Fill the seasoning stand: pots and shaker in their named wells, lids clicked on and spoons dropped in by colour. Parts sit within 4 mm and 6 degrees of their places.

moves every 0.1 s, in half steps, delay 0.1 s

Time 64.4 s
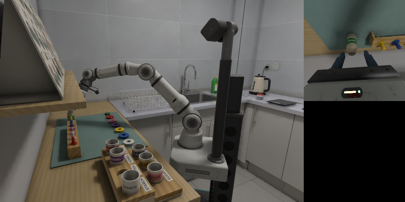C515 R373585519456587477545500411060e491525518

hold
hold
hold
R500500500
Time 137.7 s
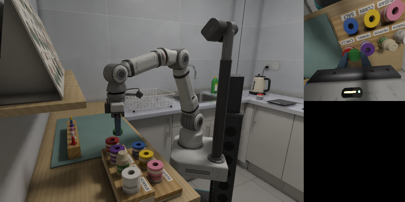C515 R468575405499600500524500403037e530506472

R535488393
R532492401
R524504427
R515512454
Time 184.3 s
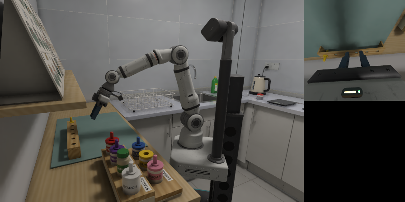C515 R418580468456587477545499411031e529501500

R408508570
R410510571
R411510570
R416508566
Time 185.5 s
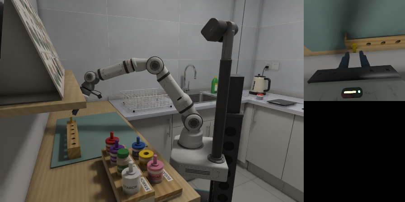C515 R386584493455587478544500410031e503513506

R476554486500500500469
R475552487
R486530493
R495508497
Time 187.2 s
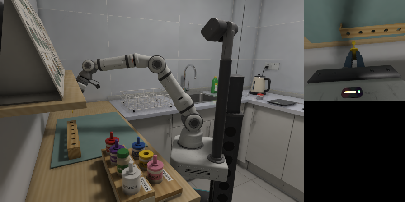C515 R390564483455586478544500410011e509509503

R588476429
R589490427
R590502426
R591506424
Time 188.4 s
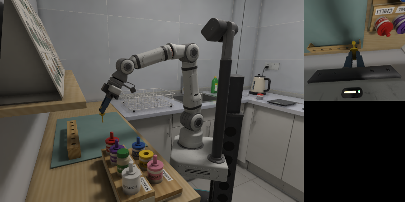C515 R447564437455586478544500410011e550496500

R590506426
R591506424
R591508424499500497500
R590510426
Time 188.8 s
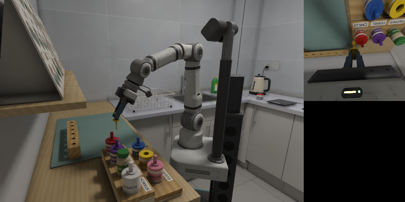C515 R466566422455586478544500410011e555496501

R590512426
R590514426
R588520429
R580528433
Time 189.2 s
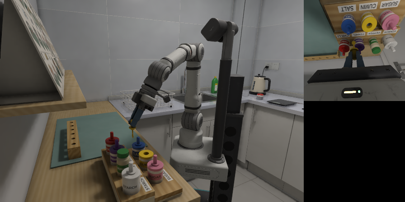C515 R482568409455587478544500410011e556496499

R558532450
R536532469
R515520489
hold
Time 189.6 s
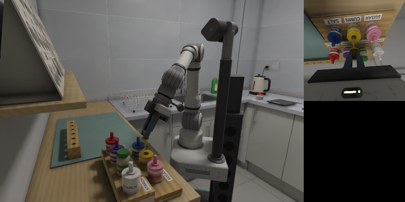C515 R493575399455587478544500410011e555496494

hold
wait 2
R500500500
R500506500
R500516500
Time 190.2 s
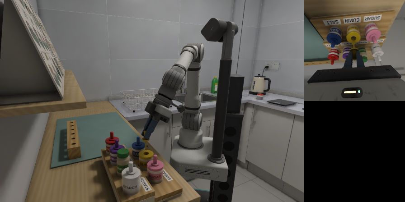C515 R493575400455587478544500410011e555496494

R500532500
R498548499
R500556500
R500550500
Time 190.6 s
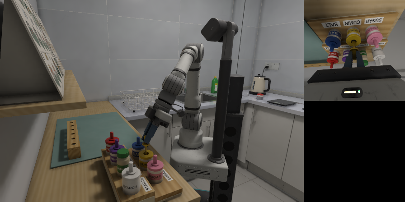C515 R493582399455587478544500410011e554497491

R502536501500500500517
R500520500
R500508500
hold
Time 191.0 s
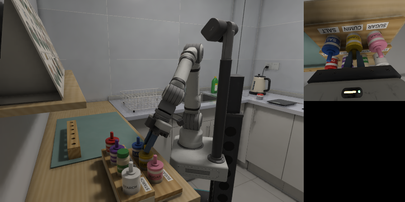C515 R493589400455587478544500410021e553497489

hold
hold
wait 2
R500478500
R502454501
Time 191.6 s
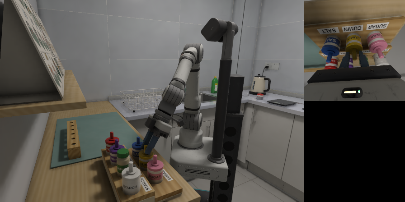C515 R493589400455587478544500410028e553497490

R510434507
R522430510500500500540
R538432519500500500540
R549442524500500500540
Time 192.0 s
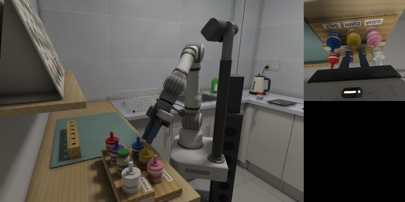C515 R496576401455587478544500410034e557496497

R543460522
R531476514
R514490507
hold
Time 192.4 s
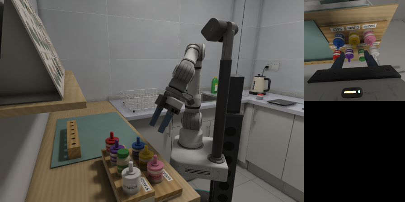C515 R504568405455587478544500410069e560495504

hold
hold
hold
R500500500
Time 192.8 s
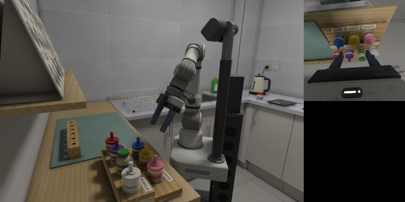C515 R504568405455587478544500410070e560495504

hold
hold
hold
hold
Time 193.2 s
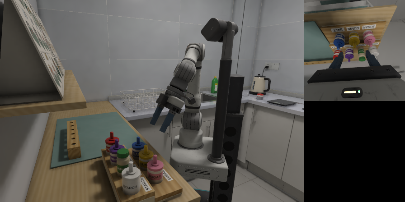C515 R504568405455587478544500410070e560495504

hold
hold
hold
hold
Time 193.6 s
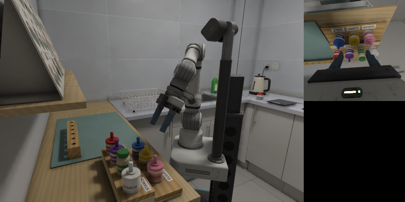C515 R504568405455587478544500410070e560495504

done
